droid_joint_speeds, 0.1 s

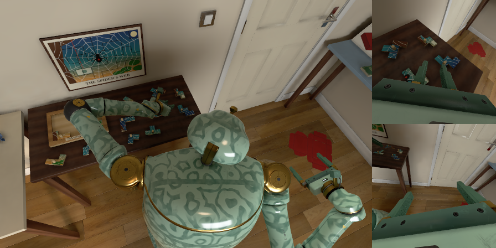R joints -48 6 104 140 -78 90 -95, 179 -446 250, 89 17 -43, 36 -85 40, 110. L joints 108 48 -118 120 38 -41 -96, 560 115 92, 62 -45 -64, -59 -81 0, 32. Torso joints 235. Base. Camera -129 121 1035, 51 -9 -85, -1 -100 9

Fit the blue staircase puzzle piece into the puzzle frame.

[0.00, 0.00, 0.00, 0.00, 0.00, 0.00, 0.00, 0.00, 0.36, -0.59, -0.52, -0.65, 0.24, 1.36, -1.03, 0.71, 0.000, 0.000, 0.000, 0.00]
